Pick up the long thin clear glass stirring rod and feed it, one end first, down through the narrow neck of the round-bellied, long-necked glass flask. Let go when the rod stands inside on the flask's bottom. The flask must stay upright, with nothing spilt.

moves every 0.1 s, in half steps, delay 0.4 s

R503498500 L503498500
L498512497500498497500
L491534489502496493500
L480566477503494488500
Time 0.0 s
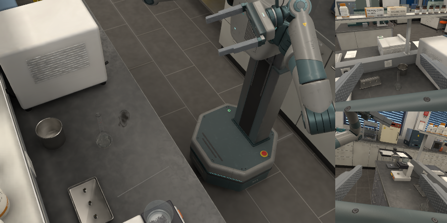C551 R510699574516514402402493482128e481767667 L536677469405524481478487597128e621713420

L470594468504492482500
L465614461503490478500
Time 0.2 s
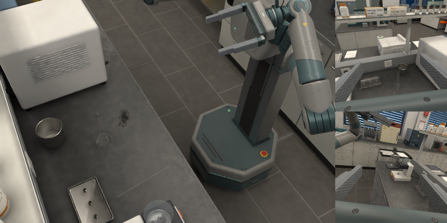C551 R510699574516514402402493482128e481767667 L536677469405525481478487597128e621713420

L464622460504488476500
L464624460504488476500
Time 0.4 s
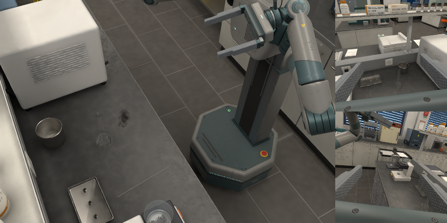C551 R510699574516514402402493482128e481767667 L535680468406527480476487596128e621714420

L467626460504488476500
L468626462504488476500
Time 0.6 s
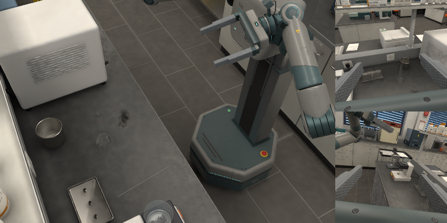C551 R510699574516514402402493482128e481767667 L532688465408532478473487595128e622717419

L469626463504488479500
L467626464504488479500
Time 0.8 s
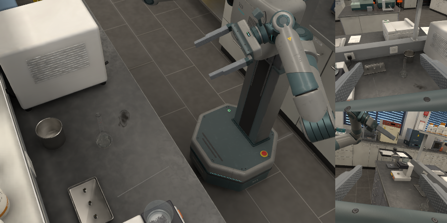C551 R510699574516515402402493482128e481767667 L529699462411539476469488594128e623721419

L469626466504488479487
L470626468504488479500
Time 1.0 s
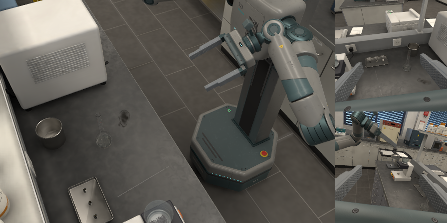C551 R510699574516514402402493482128e481767667 L526709458415545473465489593128e623726419

L473626468503490480476
L473626468502490483500
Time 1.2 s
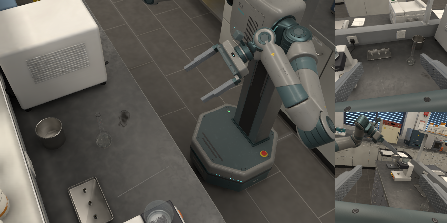C551 R510699574516514402402493482128e481767667 L523720455419550471461490592128e623730419

L474628470502490483487
L475628471502490483500
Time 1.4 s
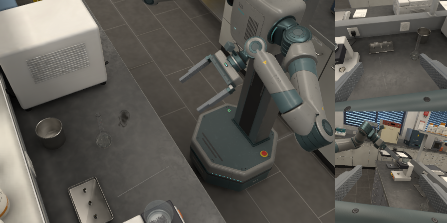C551 R510699574516515402402493482128e481767667 L520731452423556469458491590115e623734419

L475628471503492485487
L475628474502492486500
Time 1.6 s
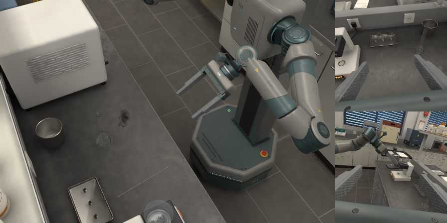C551 R510699574516514402402493482128e481767667 L518742449427560468454493589103e622738419

L476628476502492486487
L477628477501492489500
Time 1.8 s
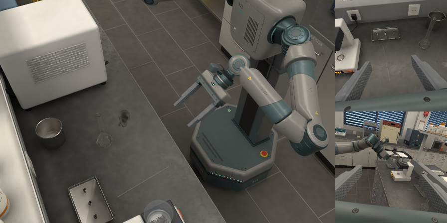C551 R510699574516514402402493482128e481767667 L515753446431564466452494587090e622742420

L479628476501494489487
L477628477501494492500
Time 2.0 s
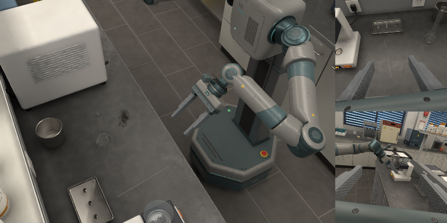C551 R510699574516514402402493482128e481767667 L513764444435568465449496586077e621747420

L478628479501496492500
L480620480
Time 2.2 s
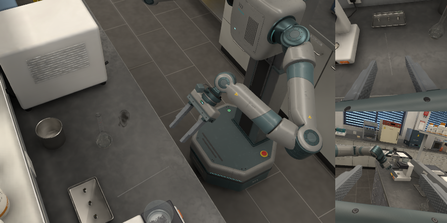C551 R510699574516515402402493482128e481767667 L511774441439570464447497585064e620751421

L482610483500498497500
L487592487
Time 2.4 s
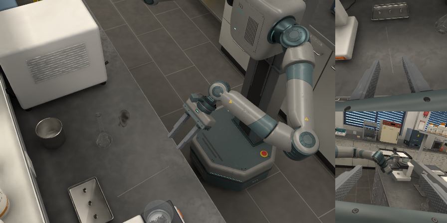C551 R510699574516514402402493482128e481767667 L508785439442572463446498584051e620756422

L490572490
L494548495
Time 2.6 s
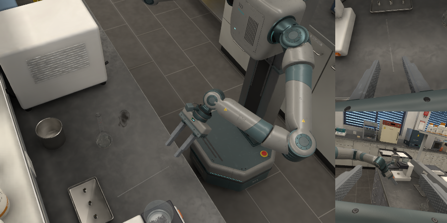C551 R510699574516514402402493482128e481767667 L506796437444574463444499583051e619760424

hold
hold
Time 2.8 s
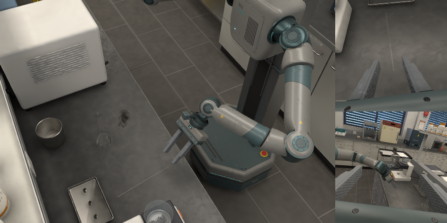C551 R510699574516514402402493482128e481767667 L505806436445575463444500583051e619764425

hold
L503498500
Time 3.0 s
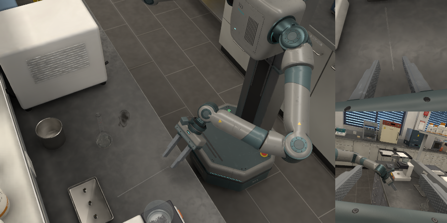C551 R510699574516514402402493482128e481767667 L504812435445575463444500583051e619767426

hold
hold
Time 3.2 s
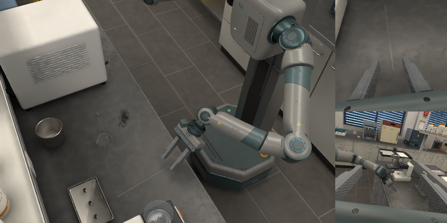C551 R510699574516514402402493482128e481767667 L503814435445575463444500583051e619768427

L503496500
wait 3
L501500502
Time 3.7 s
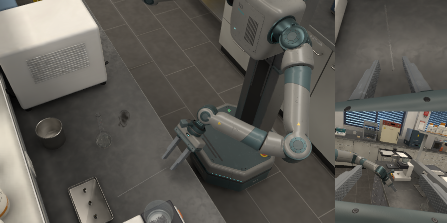C551 R510699574516514402402493482128e481767667 L504814435445574463444500583051e619768427

L494512499
L486526495499500498476
L485532494
L489528496
L496520498500498500500
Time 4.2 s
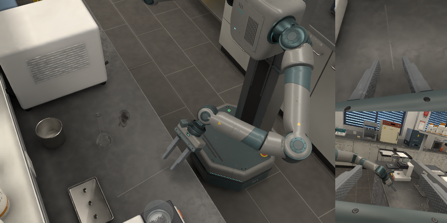C551 R510699574516514402402493482128e481767667 L504814435445574463444500583051e619768427

L500514500
hold
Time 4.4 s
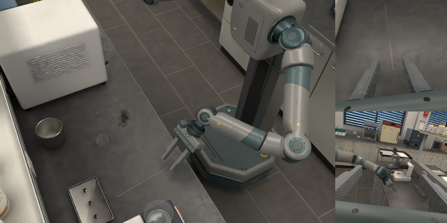C551 R510699574516514402402493482128e481767667 L503816434445575463444500583043e618769427

hold
hold
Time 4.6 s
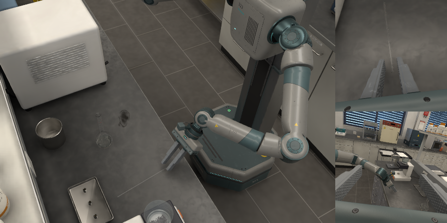C551 R510699574516514402402493482128e481767667 L501819434445575462444501583027e617770428

L501498502500500500474
hold
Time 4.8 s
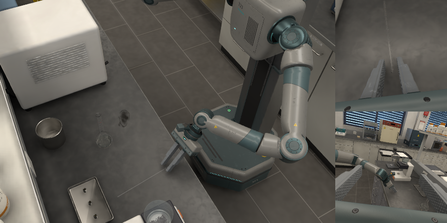C551 R510699574516514402402493482128e481767667 L501820433446575462443500582027e617771428

hold
hold
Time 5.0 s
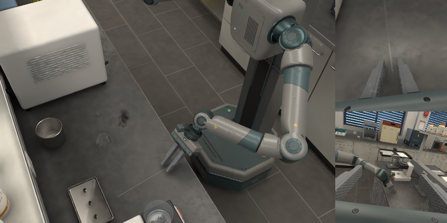C551 R510699574516514402402493482128e481767667 L501820433446575462443500582027e617771428

hold
hold
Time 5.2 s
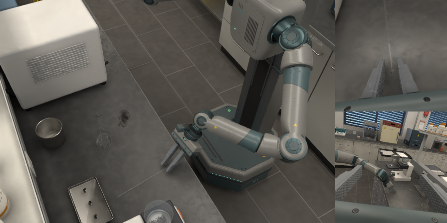C551 R510699574516514402402493482128e481767667 L501821433446575462443500582012e617771428

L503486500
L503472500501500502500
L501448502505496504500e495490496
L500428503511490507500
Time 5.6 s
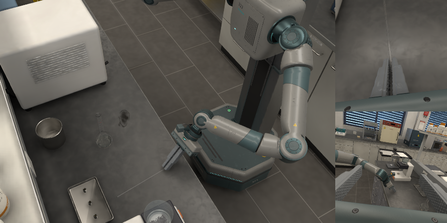C551 R510699574516514402402493482128e481767667 L501821434446575462443500582006e617771428

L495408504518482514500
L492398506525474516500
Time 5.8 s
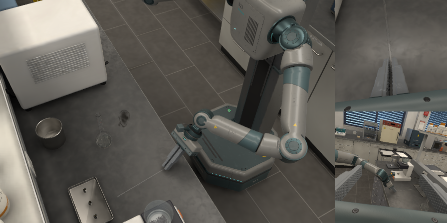C551 R510699574516514402402493482128e481767667 L501820434446575462443500582006e617771428

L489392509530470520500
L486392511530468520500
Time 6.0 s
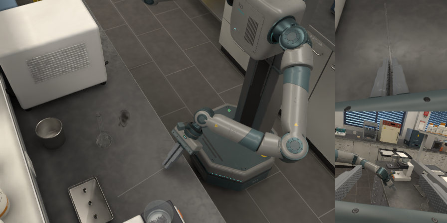C551 R510699574516514402402493482128e481767667 L501816434445575463442498582007e617770428

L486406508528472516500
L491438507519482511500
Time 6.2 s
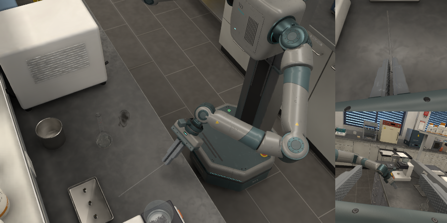C551 R510699574516514402402493482128e481767667 L500808434444575464438492578007e617769427

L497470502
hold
